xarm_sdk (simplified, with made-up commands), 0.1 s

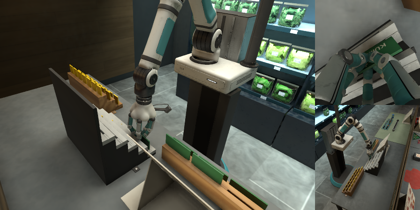R 532 70 68, 11 2 -99, 99 0 11, 13, tips 0 -10 145, 10 -3 149, 8 14 147, -9 14 146, -11 -3 147. Base. Camera 925 573 627, -58 -61 -55, -74 68 3
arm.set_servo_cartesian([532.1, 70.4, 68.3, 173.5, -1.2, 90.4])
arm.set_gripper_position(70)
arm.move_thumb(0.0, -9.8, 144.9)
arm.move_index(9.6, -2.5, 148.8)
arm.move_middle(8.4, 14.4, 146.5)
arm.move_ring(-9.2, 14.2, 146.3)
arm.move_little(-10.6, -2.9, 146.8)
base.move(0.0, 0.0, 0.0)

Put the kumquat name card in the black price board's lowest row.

arm.set_servo_cartesian([532.7, 70.6, 68.2, 173.0, -1.2, 90.4])
arm.set_gripper_position(0)
arm.move_thumb(0.0, -7.0, 144.0)
arm.move_index(5.6, 3.5, 145.8)
arm.move_middle(6.2, 8.5, 143.8)
arm.move_ring(-7.2, 9.5, 144.1)
arm.move_little(-7.7, 1.1, 144.9)
base.move(0.0, 0.2, 0.0)
